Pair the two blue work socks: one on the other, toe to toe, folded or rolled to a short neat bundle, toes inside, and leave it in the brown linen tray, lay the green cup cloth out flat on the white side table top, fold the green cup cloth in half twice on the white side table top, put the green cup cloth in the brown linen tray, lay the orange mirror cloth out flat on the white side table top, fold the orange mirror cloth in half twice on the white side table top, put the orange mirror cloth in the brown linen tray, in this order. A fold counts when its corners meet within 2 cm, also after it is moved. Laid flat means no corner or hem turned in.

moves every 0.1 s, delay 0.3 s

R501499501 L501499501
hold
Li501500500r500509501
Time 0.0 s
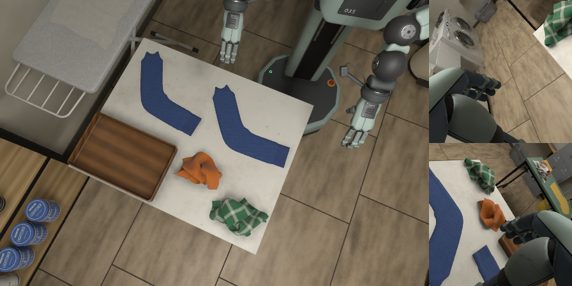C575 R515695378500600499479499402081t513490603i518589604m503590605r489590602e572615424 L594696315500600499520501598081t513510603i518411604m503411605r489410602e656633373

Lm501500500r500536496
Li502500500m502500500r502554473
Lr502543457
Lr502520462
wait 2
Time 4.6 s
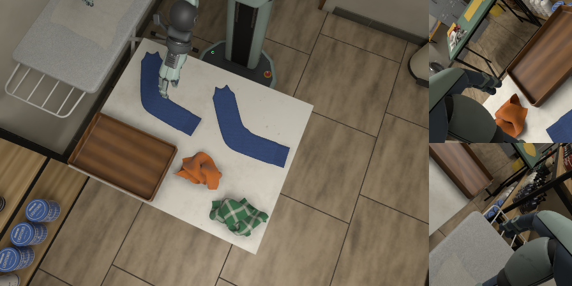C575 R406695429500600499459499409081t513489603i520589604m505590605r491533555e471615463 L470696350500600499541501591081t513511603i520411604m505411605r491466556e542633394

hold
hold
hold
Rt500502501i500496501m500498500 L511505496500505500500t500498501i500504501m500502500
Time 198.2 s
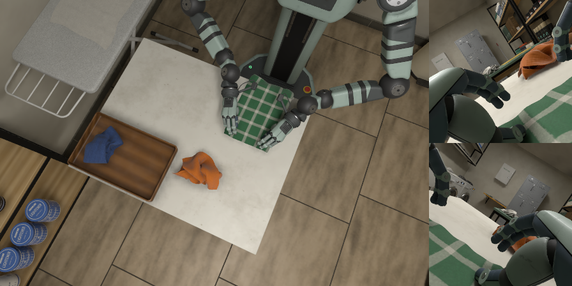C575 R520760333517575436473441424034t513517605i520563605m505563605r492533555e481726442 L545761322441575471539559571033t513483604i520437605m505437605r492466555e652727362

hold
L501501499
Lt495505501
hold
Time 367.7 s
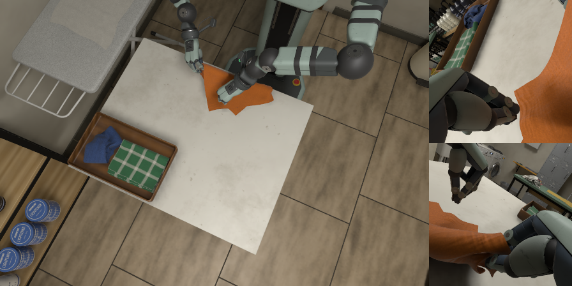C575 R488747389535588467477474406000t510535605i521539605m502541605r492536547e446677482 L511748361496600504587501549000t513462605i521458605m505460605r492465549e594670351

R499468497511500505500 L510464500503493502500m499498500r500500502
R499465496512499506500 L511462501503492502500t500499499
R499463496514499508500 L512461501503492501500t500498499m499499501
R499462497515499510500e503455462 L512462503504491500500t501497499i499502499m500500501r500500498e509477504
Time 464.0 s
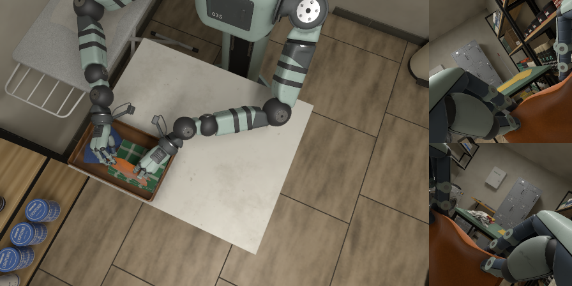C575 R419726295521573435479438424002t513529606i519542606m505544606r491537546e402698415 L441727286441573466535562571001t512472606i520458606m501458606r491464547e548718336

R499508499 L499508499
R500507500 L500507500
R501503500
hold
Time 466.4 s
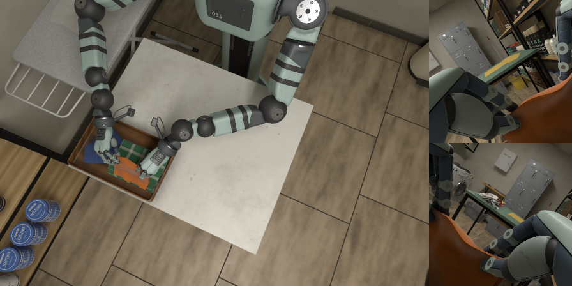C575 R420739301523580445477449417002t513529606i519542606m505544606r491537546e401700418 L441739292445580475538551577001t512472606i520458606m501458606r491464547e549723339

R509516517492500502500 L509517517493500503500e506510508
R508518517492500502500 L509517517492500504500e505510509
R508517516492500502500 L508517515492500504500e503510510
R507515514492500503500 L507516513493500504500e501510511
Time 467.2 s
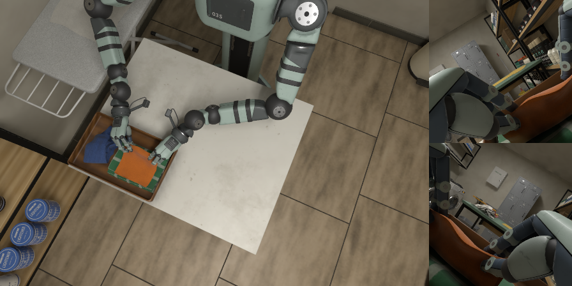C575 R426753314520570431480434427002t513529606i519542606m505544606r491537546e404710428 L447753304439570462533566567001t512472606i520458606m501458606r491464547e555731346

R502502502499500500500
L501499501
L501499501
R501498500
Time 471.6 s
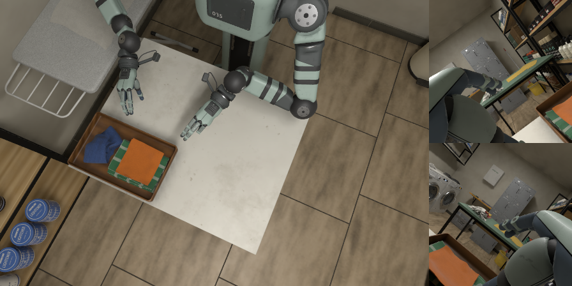C575 R435726344513575435479438424081t512490603i520589604m506589605r491533556e398687452 L482726323447575461535562570081t513511603i520412605m506410605r492466555e575730346

done
